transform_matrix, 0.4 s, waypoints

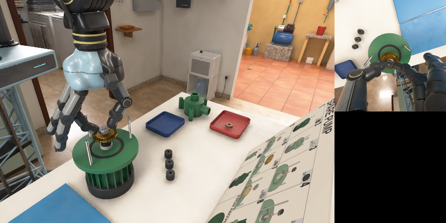R 619 -82 191, -1 0 -100, -61 -79 1, 18, tips 0 -23 175, 30 96 176, 0 18 177, -30 105 172. Base. Camera 897 -412 467, -29 81 -51, 94 35 3
matrix: 0.791 -0.612 -0.010 0.619 -0.612 -0.791 -0.005 -0.082 -0.005 0.010 -1.000 0.191; gripper: 0.018; thumb: 0.000 -0.023 0.175; index: 0.030 0.096 0.176; middle: 0.000 0.018 0.177; ring: -0.030 0.105 0.172
base: 0.000 0.000 0.000

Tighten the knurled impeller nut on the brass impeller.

matrix: 0.530 -0.848 -0.011 0.619 -0.848 -0.530 -0.002 -0.081 -0.004 0.010 -1.000 0.189; gripper: 0.003; thumb: 0.000 -0.022 0.175; index: 0.030 0.110 0.169; middle: 0.000 0.012 0.175; ring: -0.030 0.116 0.164
